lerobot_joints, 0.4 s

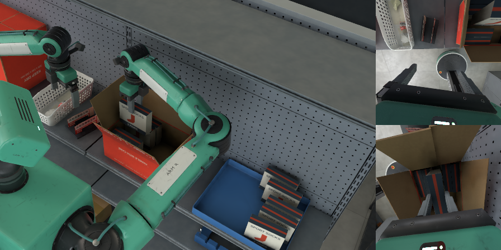R joints 105 11 -91 84 104 -92 -15, 583 48 226, 0 1 -100, 100 -2 0, 33. L joints 104 54 -77 122 110 -106 60, 445 234 275, 0 0 -100, -20 -98 0, 110. Torso joints 653. Base. Camera -235 -583 1182, 63 32 -71, 53 -84 9
{"right_j1.pos": 104.6, "right_j2.pos": 10.8, "right_j3.pos": -91.2, "right_j4.pos": 84.1, "right_j5.pos": 104.1, "right_j6.pos": -92.2, "right_j7.pos": -15.0, "right_grip.pos": 30, "left_j1.pos": 104.2, "left_j2.pos": 54.2, "left_j3.pos": -77.1, "left_j4.pos": 122.3, "left_j5.pos": 110.2, "left_j6.pos": -105.8, "left_j7.pos": 60.2, "left_grip.pos": 100, "t1.pos": 653.3, "forward.pos": 0.0, "left.pos": 0.0, "turn_left.pos": 0.0}

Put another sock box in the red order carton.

{"right_j1.pos": 100.6, "right_j2.pos": 10.9, "right_j3.pos": -94.3, "right_j4.pos": 86.0, "right_j5.pos": 100.6, "right_j6.pos": -87.6, "right_j7.pos": -14.0, "right_grip.pos": 27, "left_j1.pos": 104.2, "left_j2.pos": 54.2, "left_j3.pos": -77.1, "left_j4.pos": 122.3, "left_j5.pos": 110.2, "left_j6.pos": -105.8, "left_j7.pos": 60.2, "left_grip.pos": 100, "t1.pos": 653.0, "forward.pos": 0.0, "left.pos": -0.1, "turn_left.pos": 0.0}
